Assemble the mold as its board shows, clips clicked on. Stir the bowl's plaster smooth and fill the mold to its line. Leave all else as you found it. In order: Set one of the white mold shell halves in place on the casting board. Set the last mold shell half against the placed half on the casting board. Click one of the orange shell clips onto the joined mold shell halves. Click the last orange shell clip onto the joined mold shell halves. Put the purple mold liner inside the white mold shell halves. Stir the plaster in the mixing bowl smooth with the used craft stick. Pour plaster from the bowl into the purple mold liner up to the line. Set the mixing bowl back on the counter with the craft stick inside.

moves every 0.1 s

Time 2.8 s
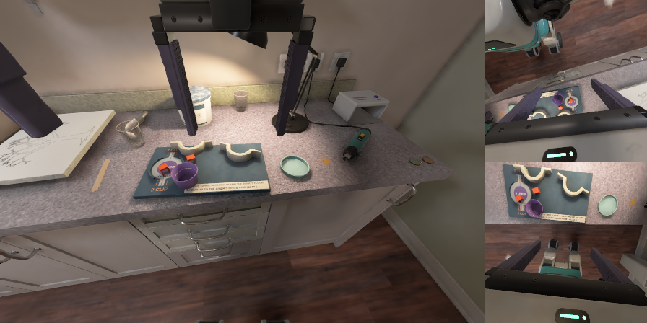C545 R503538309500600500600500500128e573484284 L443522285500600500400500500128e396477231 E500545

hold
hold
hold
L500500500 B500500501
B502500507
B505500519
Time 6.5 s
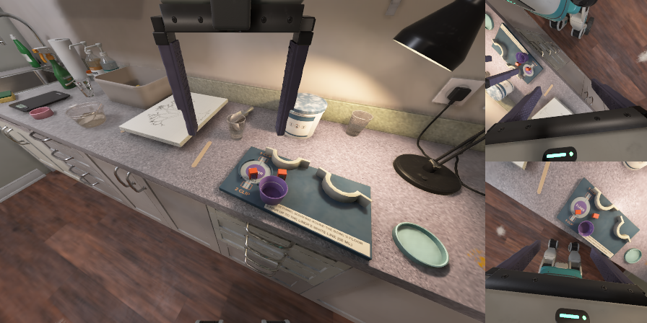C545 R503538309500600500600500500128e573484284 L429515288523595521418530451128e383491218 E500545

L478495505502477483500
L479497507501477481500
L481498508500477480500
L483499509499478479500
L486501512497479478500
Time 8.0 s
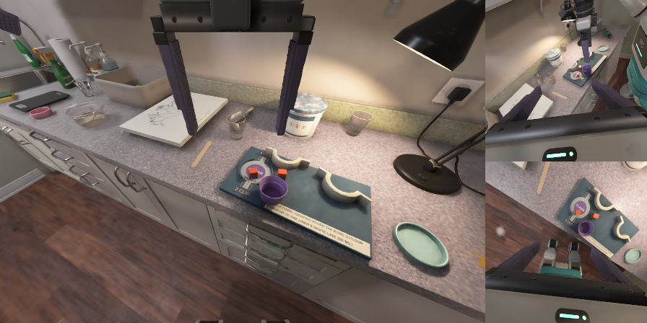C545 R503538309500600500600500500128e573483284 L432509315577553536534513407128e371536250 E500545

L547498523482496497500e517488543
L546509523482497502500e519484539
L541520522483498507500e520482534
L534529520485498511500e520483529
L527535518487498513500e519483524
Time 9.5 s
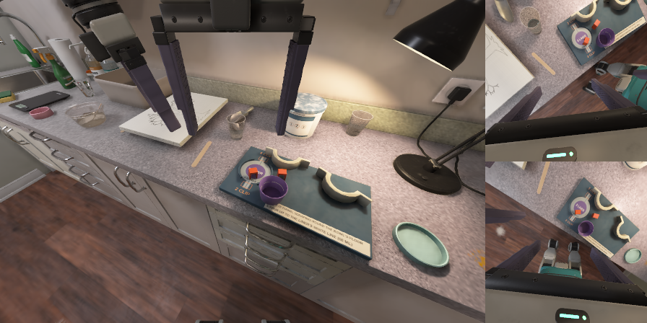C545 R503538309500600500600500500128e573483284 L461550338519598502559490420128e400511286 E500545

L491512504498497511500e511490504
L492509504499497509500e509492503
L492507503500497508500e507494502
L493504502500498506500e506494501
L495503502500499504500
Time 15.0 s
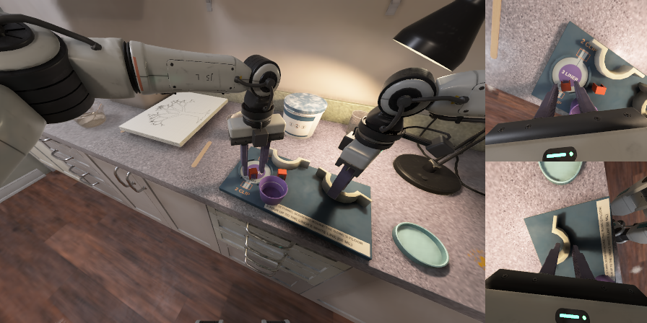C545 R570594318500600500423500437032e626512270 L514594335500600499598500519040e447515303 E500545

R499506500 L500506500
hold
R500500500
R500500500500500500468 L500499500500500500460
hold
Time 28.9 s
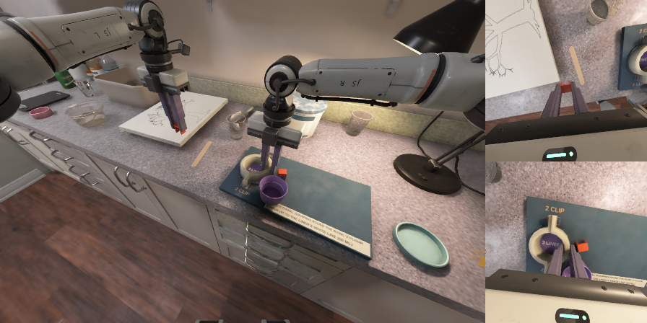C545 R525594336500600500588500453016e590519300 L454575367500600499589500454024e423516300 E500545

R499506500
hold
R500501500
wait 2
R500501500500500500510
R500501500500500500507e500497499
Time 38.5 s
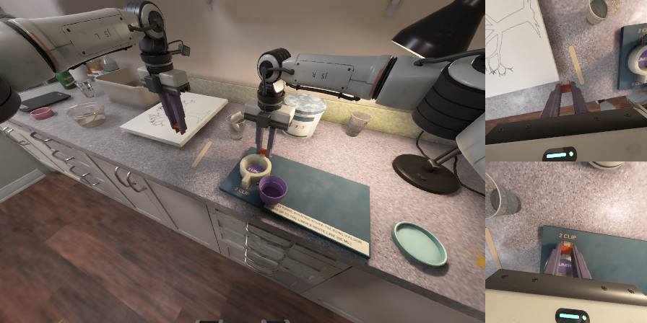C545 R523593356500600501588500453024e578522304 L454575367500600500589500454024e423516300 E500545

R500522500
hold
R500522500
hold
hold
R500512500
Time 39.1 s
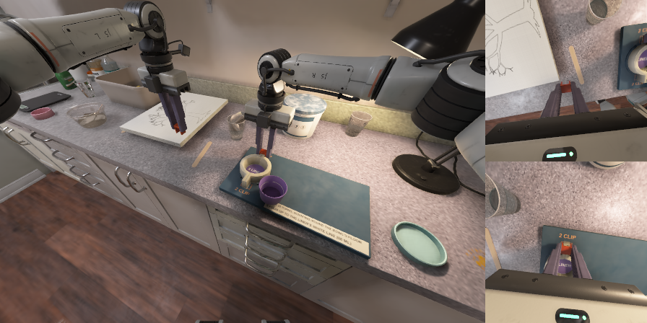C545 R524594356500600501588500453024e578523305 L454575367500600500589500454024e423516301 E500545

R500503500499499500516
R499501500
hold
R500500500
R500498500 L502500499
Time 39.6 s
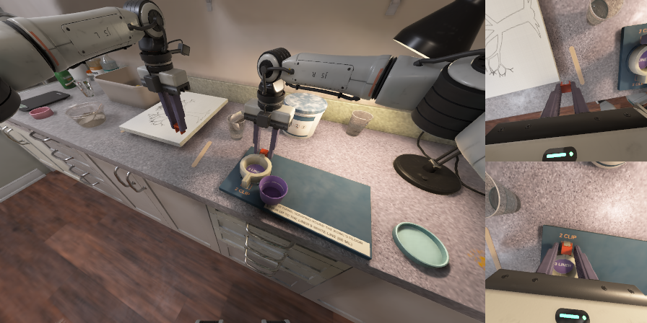C545 R523594355500600500589500454040e578522304 L454575367500600499589500454024e423516300 E500545

R500491500 L511501493
R500483500 L521501485
R502476496 L531501476
R505474490501500501486 L539501471
R510479479501500502500 L543501469
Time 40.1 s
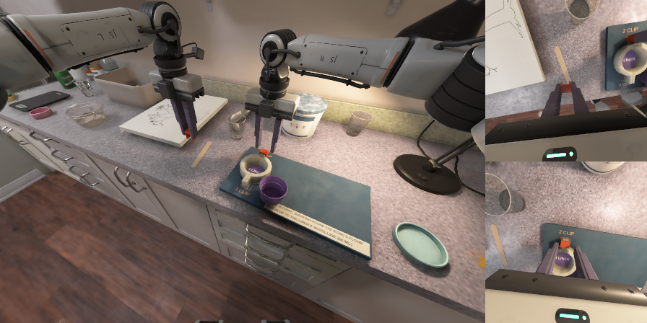C545 R524584353499600501589501454040e580517302 L467576358499600500589501454024e421514298 E500545

R515487467501501502500e537486486 L544502468
R519492459501500503500e545489481 L543502468
R521495454501500504500e548494478 L543501468500501499500
R522497452501500504500e547497475 L544501468
R522497452501500503500 L543502468
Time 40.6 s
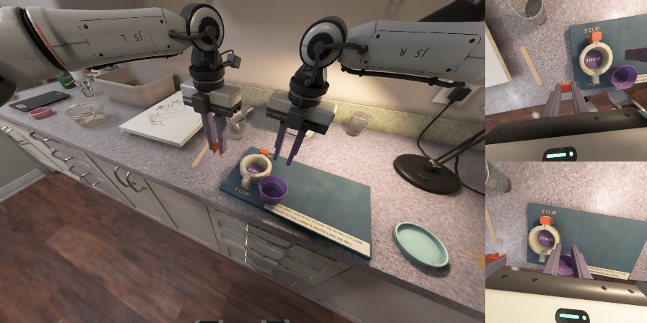C545 R534579331494600505588508454026e604512291 L490576340500600500588500453024e427511299 E500545

R521497452500500503500 L541503470
R521497454500500503500 L538505472
R518498462500500503500 L529510478
R513499472500500502500 L519515486
R506500484 L508517494
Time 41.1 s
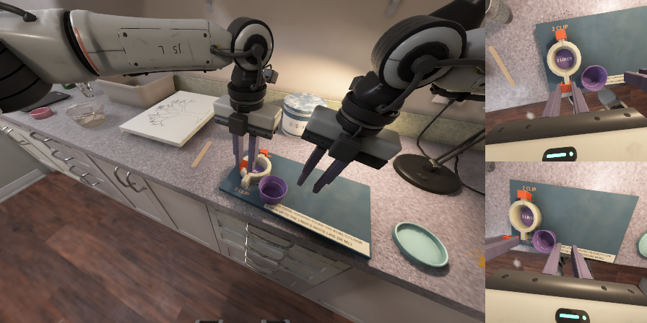C545 R544578310488599507588514454026e622515277 L508580327500600500588500453024e437511301 E500545

R502500495499500500500 L502516499
L500510500
hold
hold
hold
hold
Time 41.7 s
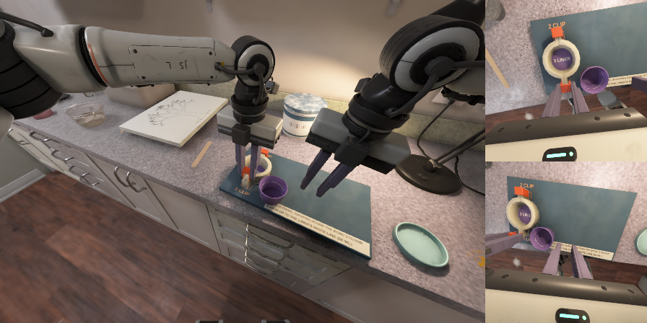C545 R545577308488599506588514454026e623515276 L509585326500600500588500453024e438513302 E500545

L499501501
L499503502
L498505502
L499506501
L500506500
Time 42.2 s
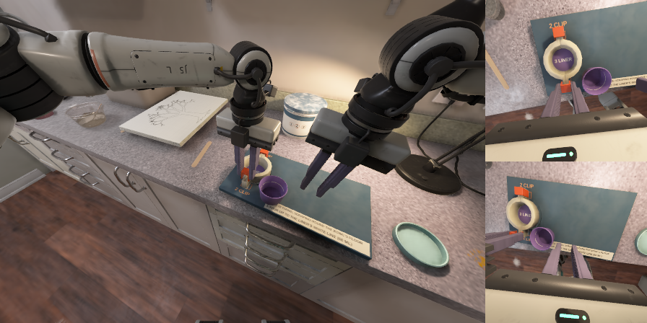C545 R545577308488599506588514454026e623515276 L508587327500600500588500453024e437514302 E500545

L500505500
L500505500
L500506500
L500506500
L500505500
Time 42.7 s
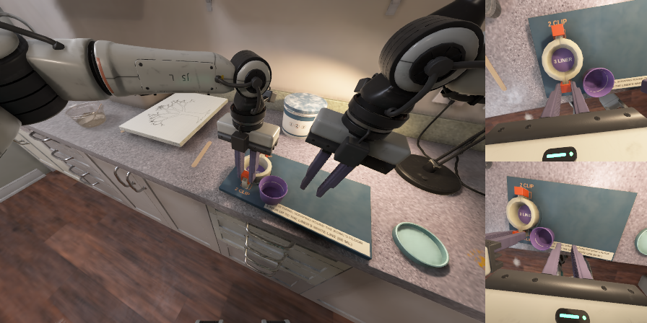C545 R545578308488599506588514454026e623515276 L508590327500600500588500453024e438515302 E500545

L500505500
L500506500
L500506500
L500506500
L500505500e501499500
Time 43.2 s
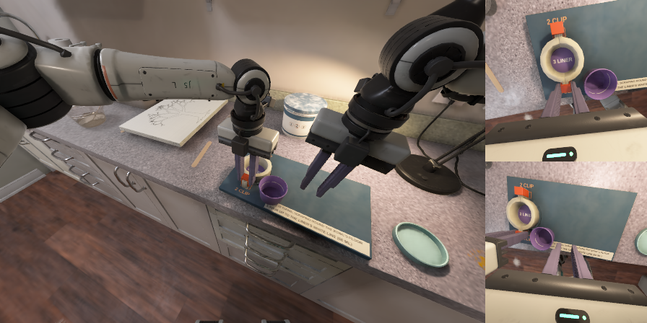C545 R545578308488599506588514454026e623515276 L508593327500600500588500453024e438517303 E500545

L500505500
L500508500
L500510500
L500513500
L500515500
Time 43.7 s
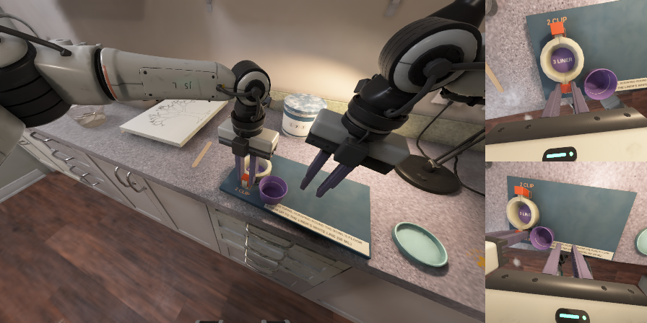C545 R545578308488599507588514454026e623515277 L508593328500600501588500453024e438517303 E500545

L500517500
L499520500
L499522500
L500501502500500500500
L500501501
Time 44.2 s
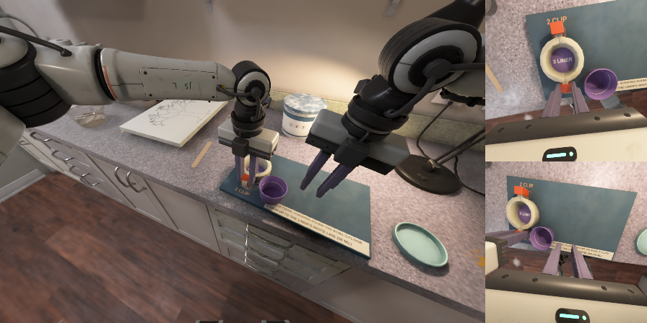C545 R545578308488599506588514454026e623515276 L508593327500600500588500453024e438516303 E500545

L500501501500500500500
hold
hold
hold
R500501500 L500500500500500500500
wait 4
L500500500500500500516
hold
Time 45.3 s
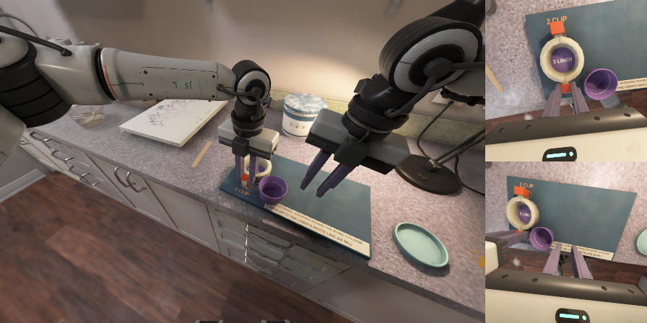C545 R545578308488599506588514454026e623515276 L508593327500600500588500453024e438517303 E500545

hold
hold
hold
hold
L500496500
L500488500
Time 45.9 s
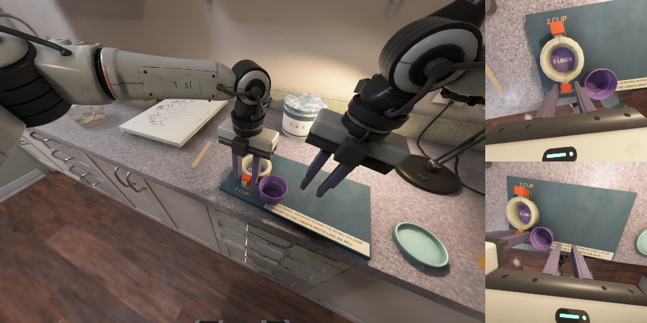C545 R545578308488599506588514454026e623515276 L508593327500600500588500453040e438516303 E500545

R494500503 L497479500500499500500
R484500508 L492474500500498500500
R476500512 L481475502500496500494
R474500514 L468480503500492500500
R480500511 L458485503500490500500
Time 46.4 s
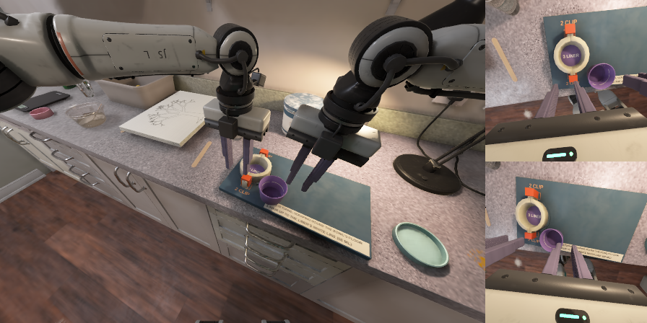C545 R536578313488599506588513454026e615513283 L500580328500600500591500460034e430511300 E500545

R490500504 L451489503500489500500
L449490504500488500500
R500500500 L448491504499488500500
L448491504499488501500
L448491505500488501500e467498479
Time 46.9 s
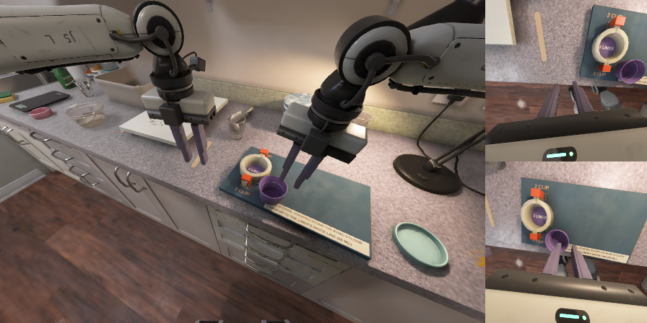C545 R534578314488599506588514454026e613513285 L473575330501600500598499481034e408510291 E500545

L448490504500488501500e469498478
L448490504500488500500e471501478
L449491505500488500500
L449491505500488501500
L454491504500489501500
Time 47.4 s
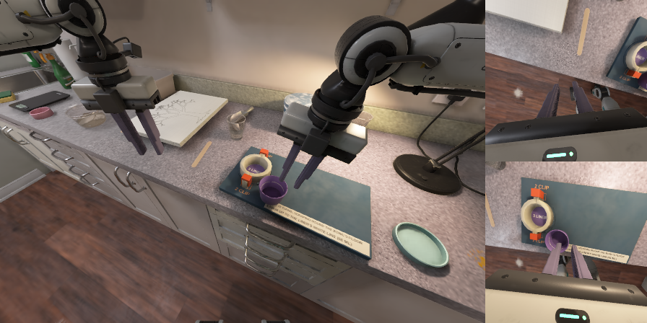C545 R534578314488599506588514454026e613513285 L444569332501600500600499504034e392511278 E500545

L464493502500491501500
L477496502500495501500
L490498501
hold
L500500500
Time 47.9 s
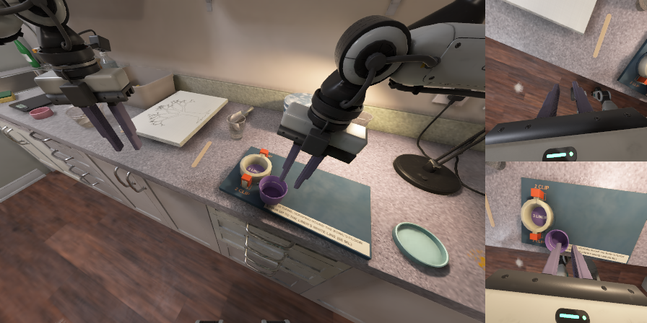C545 R534578314488599506588514454026e613513285 L433567333500600500599500512034e388512274 E500545

hold
hold
R500508500
R500517499
R500523499
R499525499e499507503
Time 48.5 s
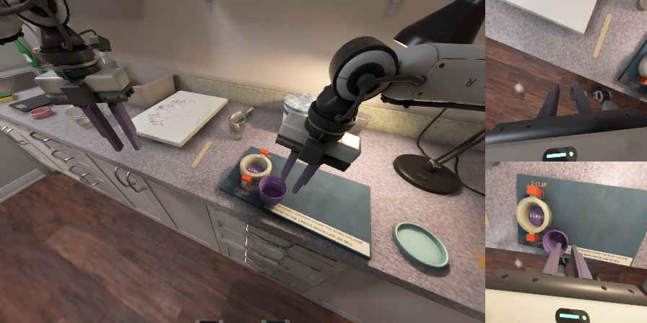C545 R534584314488599506588514454026e613516286 L433567333500600500599500512034e388512274 E500545

R500520500
R500512500
R500505500
hold
R500500500
R500500500500500500474
hold
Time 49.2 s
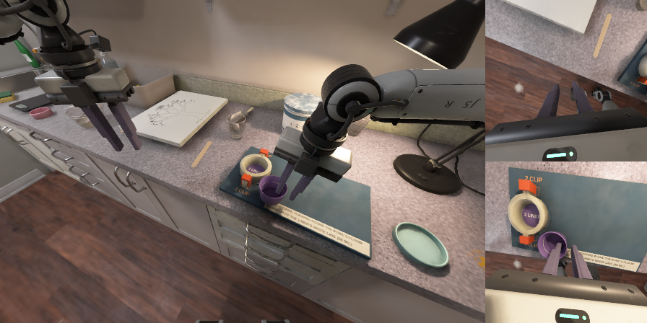C545 R533590314488599506588514454026e613517287 L433567333500600500599500512034e388512274 E500545

hold
hold
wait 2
R500501500
hold
hold
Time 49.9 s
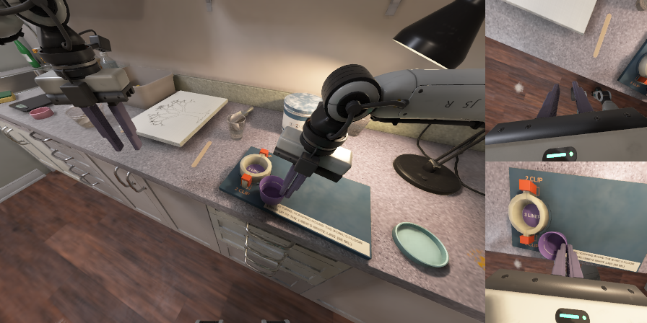C545 R533590314487599506588514454004e613517287 L433567333500600500599500512034e388512274 E500545

R500492500
R500482500
R500473501
R499469503
R495472511
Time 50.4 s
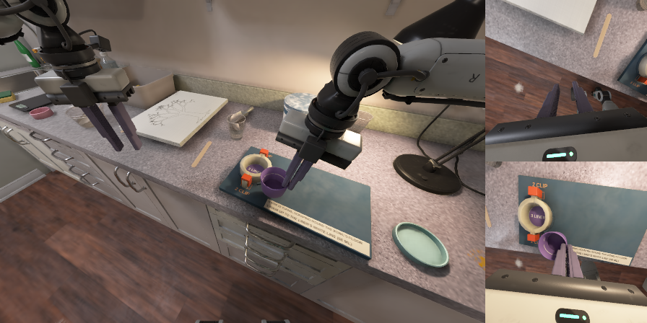C545 R533580314488599506588514454004e613514286 L433567333500600500599500512034e388512274 E500545

R490479520
R485488533e478493513
R482496541e472497517
R483503539e473502517
R486509532e479505513
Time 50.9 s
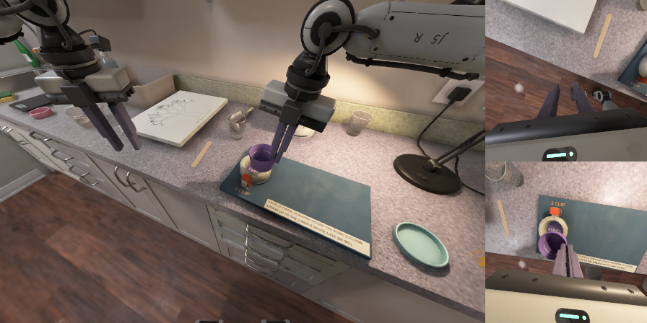C545 R526574331488599505588513454004e600511293 L433567333500600500599500512034e388512274 E500545

R492512521
R497512510
R499507503
hold
hold
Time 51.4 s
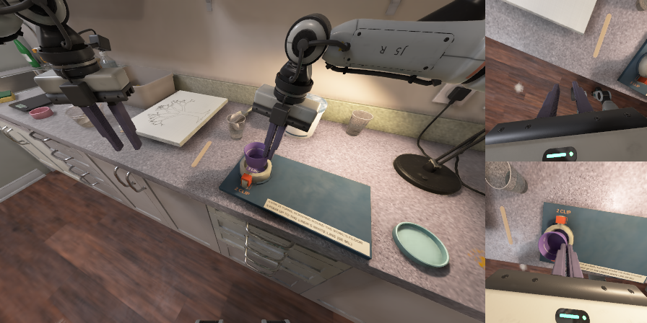C545 R523578337488599506588514454004e597513295 L433567333500600500599500512034e388512274 E500545

R500500500
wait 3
R500505500
R500510501
R500515501
R500517501
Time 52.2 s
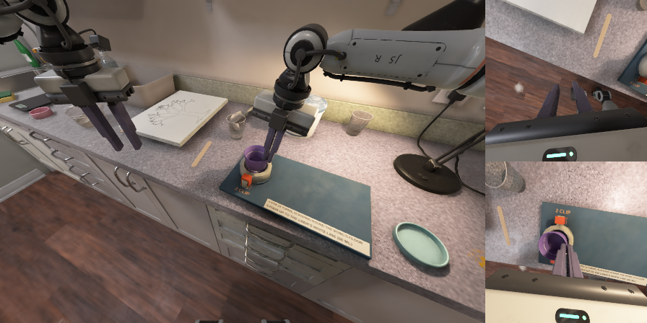C545 R523582337488599506588514454004e597515296 L433567333500600500599500512034e388512274 E500545

R500517500
R501515500
R500511500
R500507500500500500520
R500503500
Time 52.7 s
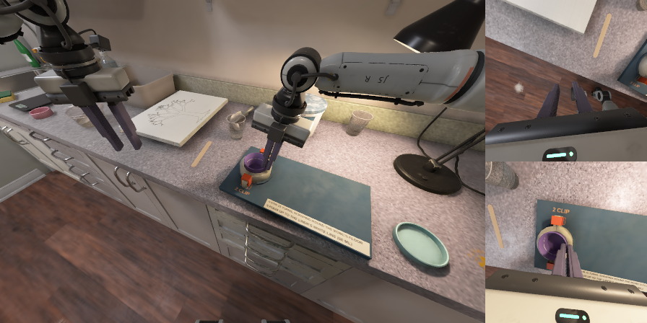C545 R523589337488599506588514454004e597518297 L433567333500600500599500512034e388512274 E500545

R500501500
hold
hold
hold
R500492500
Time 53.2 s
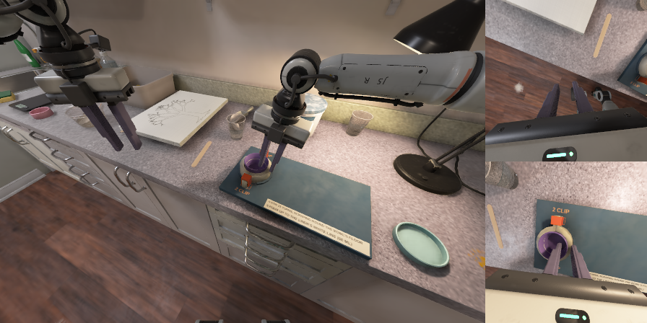C545 R523590337488599506588513454024e597519297 L433567333500600500599500512034e388512274 E500545

R500483500500502500500
R500476501499507500500
R500473501498514499500
R500473501498523498500
R500476501497530498500e488480498
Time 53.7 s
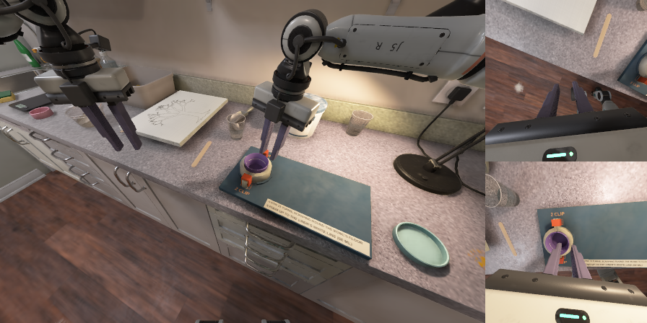C545 R523576338491599507572511431024e595512296 L433567333500600500599500512034e388512274 E500545

R501478502496534498500e486480498
R501478502495535497500
R500478501496535497500
R500479501496533498500
R500483501497528498500
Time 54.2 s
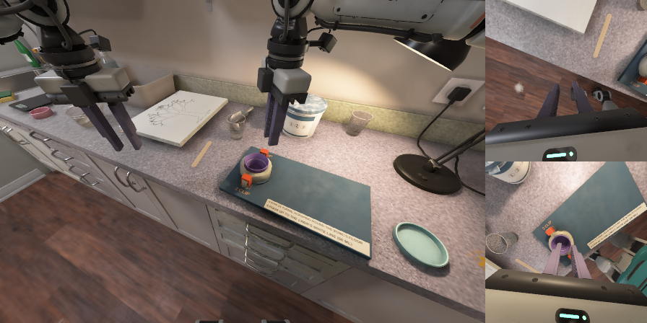C545 R524564339498600501517502401024e587503295 L433567333500600500599500512034e388512274 E500545

R500488501498521498500
R500493500499512499500
hold
R500500500
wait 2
B500500502
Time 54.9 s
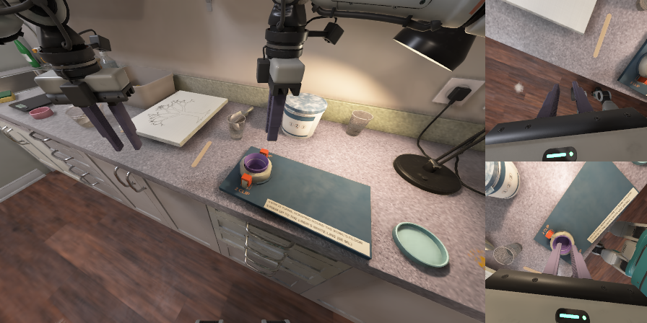C545 R524562339500600500502500400024e584501295 L433567333500600500599500512034e388512274 E500545

B500500508
B500500516
B500500525
R499500500 L499500500500499500500 B500500534
B500500542
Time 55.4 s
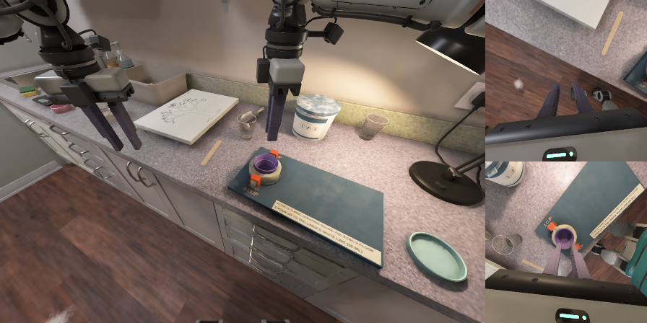C545 R524562339500600500502500400024e584501295 L433567333500600500599500513034e388512274 E500545

R499500500 B500500549
L499500499 B500500556
R499500500 B500500562
B500500567
B500500571
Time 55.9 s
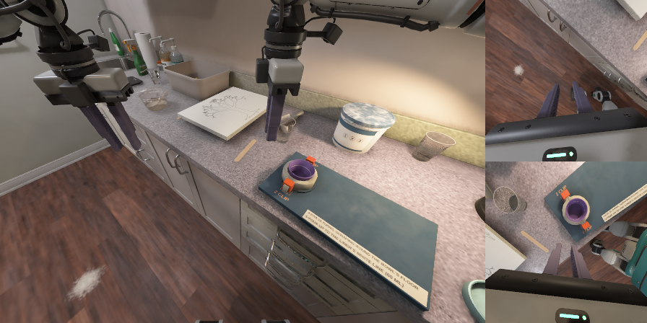C545 R523562339500600500502500400024e582501297 L433567333500600500599500513034e386512271 E500545

B500500575
B500500578
B500500580
B500500581
B500500581
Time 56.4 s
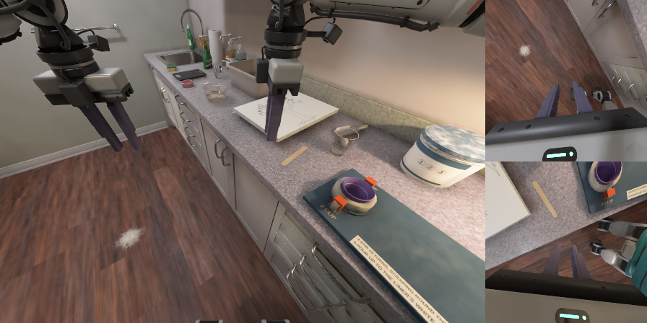C545 R523562339500600500502500400024e584501295 L433567333500600501599500513034e387512274 E500545

B500500580
B500500578
B500500575
B500500572
B500500567
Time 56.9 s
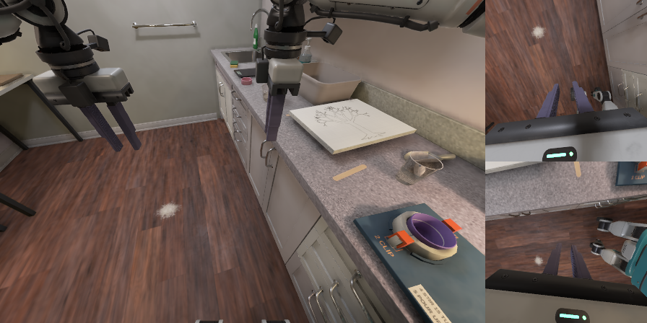C545 R523562339500600500502500400024e584501295 L433567333500600501599500513034e388512274 E500545

B500500561
B500500555
B500500549
B500500541
R501500500 B500500533
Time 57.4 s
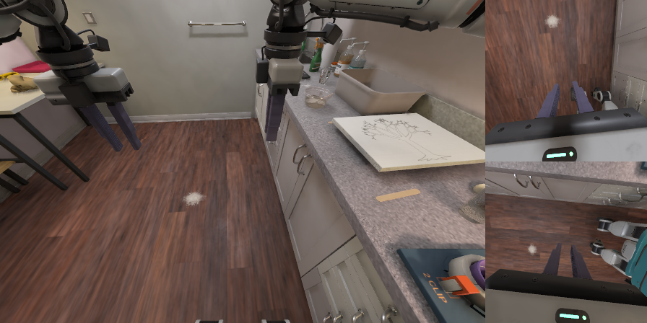C545 R523562339500600500502500400024e584501295 L433567333500600501599500513034e388512274 E500545

L501500501 B500500525
B500500517
R501500500 L501500501 B500500508
L501500500 B502500502
B507500499
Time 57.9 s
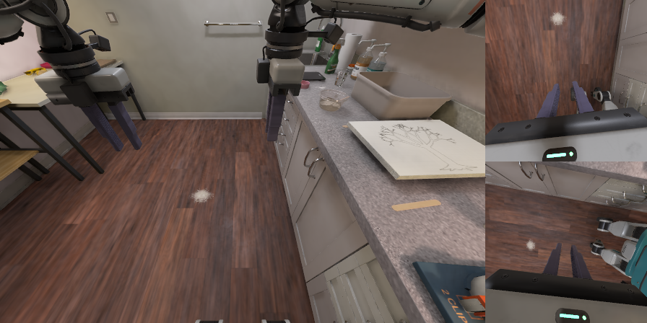C545 R524562339500600500502500400024e584501295 L433567333500600501599500513034e388512275 E500545

B513500499
B520500499
B527500499
B533500499
B538500499
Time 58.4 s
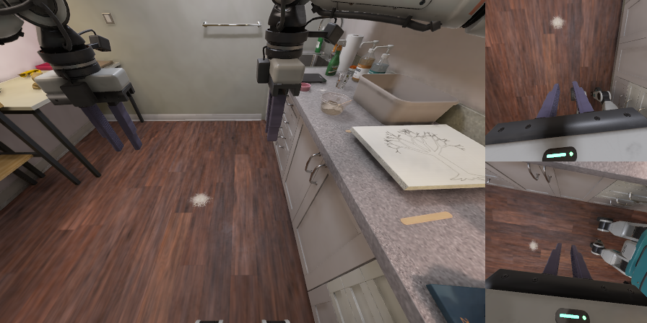C545 R524562339500600500502500400024e584501295 L433567333500600501599500513034e388512275 E500545

B543500498
B548500498
B553500498
B557500498
B561500497
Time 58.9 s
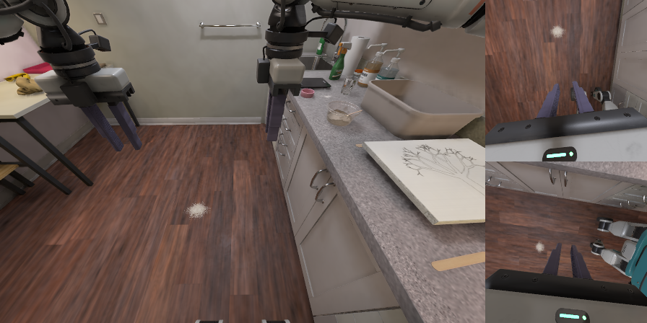C545 R524562339500600500502500400024e584501295 L433567333500600501599500513034e388512274 E500545

B564500497
B566499497
B569499497
B571500497
B572500497
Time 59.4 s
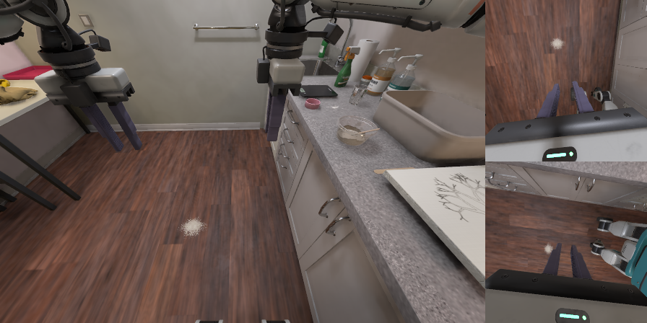C545 R524562339500600500502500400024e584501295 L433567333500600500599500513034e388512274 E500545

B572500497
B572500497
B571500497
B570500498
B569500498
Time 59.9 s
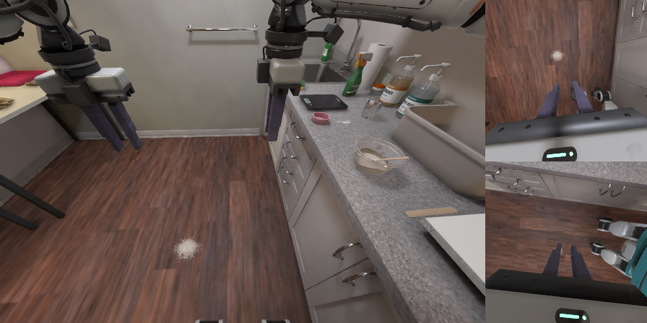C545 R524562339500600500502500400024e584501295 L433567333500600500599500513034e388512274 E500545

B567500497
B564500497
B560500497
B556500498
B552500498
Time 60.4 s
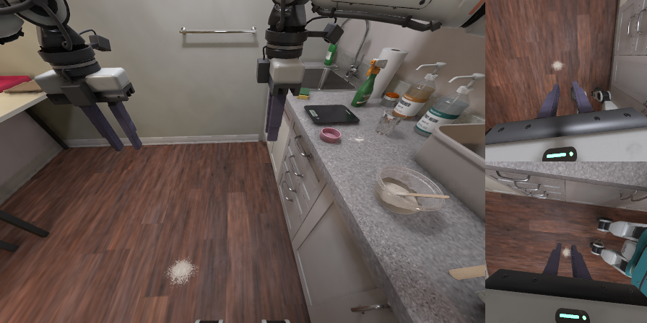C545 R524562339500600500502500400024e584501295 L433567333500600500599500513034e388512274 E500545

B547499498
B542499498
B537500499
B531501499
B525500499
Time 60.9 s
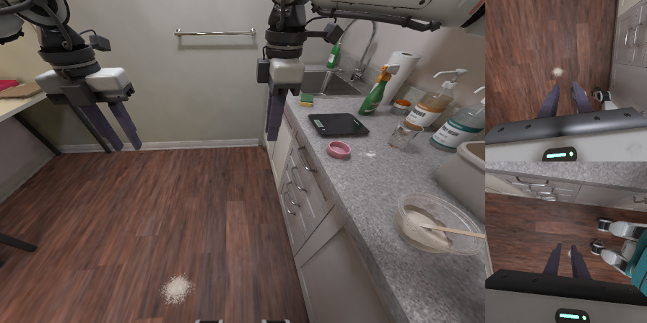C545 R524562339500600500502500400024e584501294 L433567333500600500599500513034e388512274 E500545

B519500499
B513500499
B507500499
B502500497
B499500490
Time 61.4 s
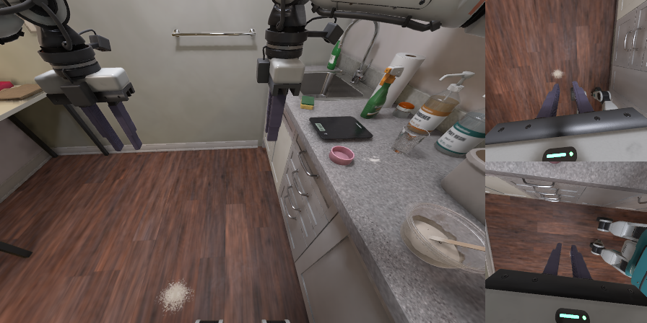C545 R524562339500600500502500400024e584501295 L433567333500600500599500513034e388512274 E500545

B499500480
R501500500 L501500501 B500500470
B501500460
R501500500 B501500451
L501500500500501500500 B500500444
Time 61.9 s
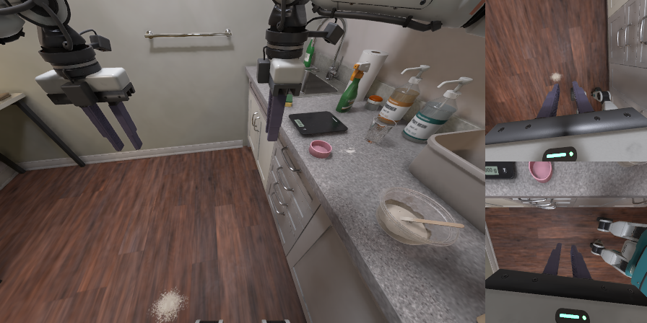C545 R524562339500600500502500400024e585501295 L433567333500600500599500513034e388512274 E500545

R501500500 B500500437
B500500431
R501500500 L501500500 B500500427
B500500424
B500500421
